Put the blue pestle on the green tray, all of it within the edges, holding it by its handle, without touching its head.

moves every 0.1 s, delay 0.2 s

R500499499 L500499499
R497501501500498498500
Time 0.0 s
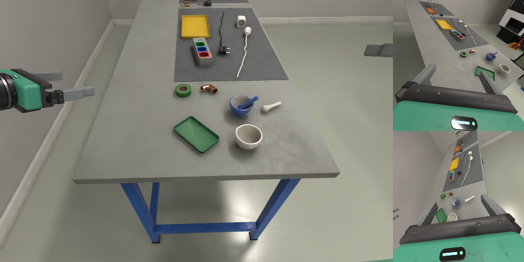C549 R592555344463543582591535523110e645608257 L430577354550542575584497446110e364618256

R492504504500496494500
R484508509501492488500
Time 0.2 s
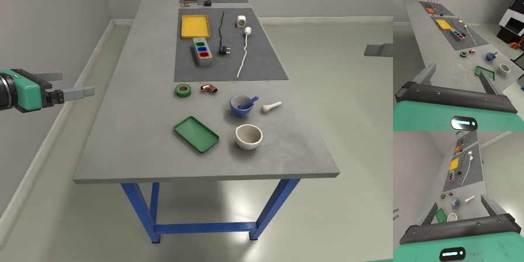C549 R592555344462543582591535523110e645608257 L430577354550542575584497446110e364618256

R477513514501486481500
R472516517501482477500
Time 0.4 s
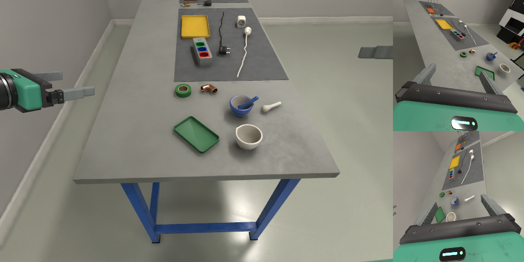C549 R590557346462545581592530527110e646607258 L430576354550542575584497446110e364617256

R470518517501481475493e515456515
R470519516502481474500e509461522
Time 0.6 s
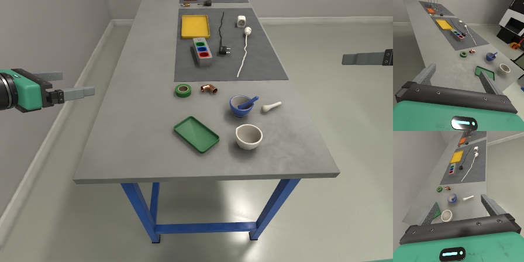C549 R584560349460551576591515538110e649601259 L430576354550542575584497446110e364618256

R471519516502480474490e498476533
R472520516501481474500e486494544
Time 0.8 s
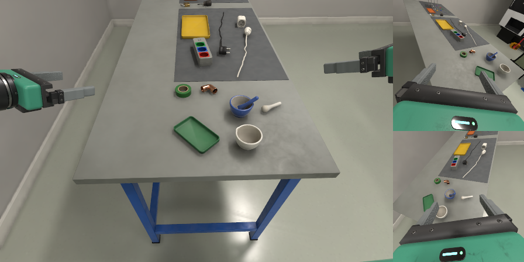C549 R580563352460556572588503547103e652592262 L430577354550542575584497446110e364618256

R471521516501481475490e477505549 L499499499
R472521516501481475500
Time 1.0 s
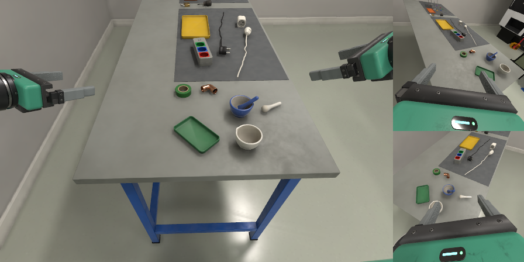C549 R573569357462565566577482562093e653586268 L430576354550542575584497446110e365618256

R473522516501480474490
R475523516501481474500
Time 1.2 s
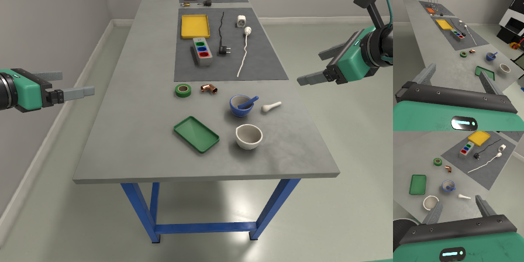C549 R568572360465570563567471569083e648586278 L430576354550542575584497446110e364617256

R476524516501481474490
R478525516501481474500
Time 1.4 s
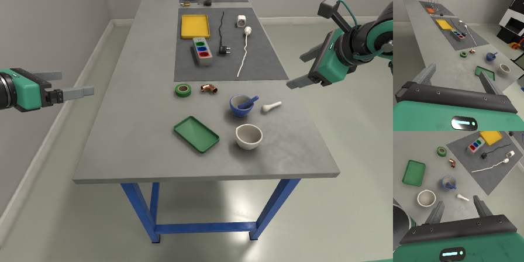C549 R559579364472577558545457579073e640588287 L427577354551542575584497445110e362618257

R480526516501481475490
R482527516501481475500
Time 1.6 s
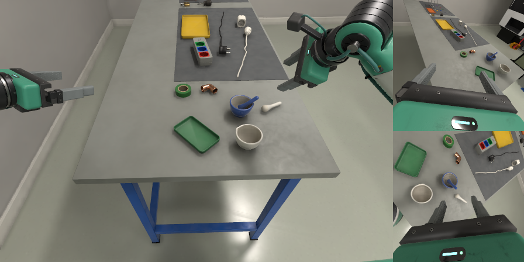C549 R557582367477580555529452583063e637588295 L430576354550542575584497446110e364617256

R485529517502481474491
R490529516502482476500
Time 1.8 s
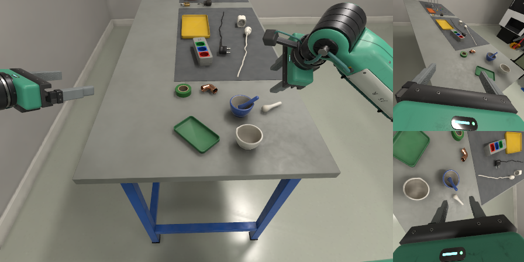C549 R550590372487584553502447585053e629588301 L427577354551542575584497445110e362618257

R494527513501484479500
R498521509501489485500
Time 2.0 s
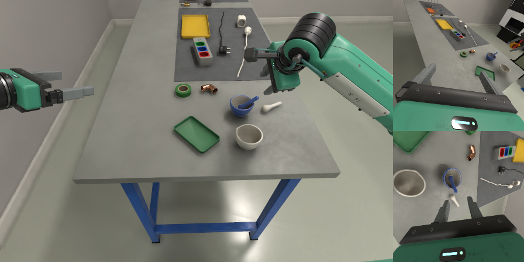C549 R547596376496585553480448583044e625588306 L427577354551542575584497445110e362618257

R500514506501493491500
R500508503500496495500
